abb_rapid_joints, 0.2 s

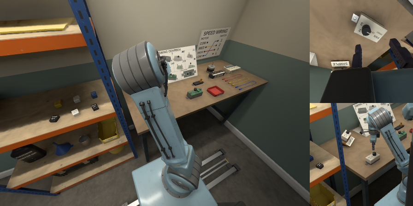R joints -39 25 -66 115 9 68 81, 459 -89 137, 0 0 -100, -64 77 0, 60. Torso joints 464. Camera 14 151 594, 64 -29 -71, -42 -91 0
MoveAbsJ [-38.5,25.4,-66.2,115.0,9.3,67.5,80.6], vmax, fine, tool0;
g_MoveTo 59.7;
Set_torso [464.1];

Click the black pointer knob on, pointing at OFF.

MoveAbsJ [-39.2,24.6,-66.9,113.8,7.3,69.5,81.2], vmax, fine, tool0;
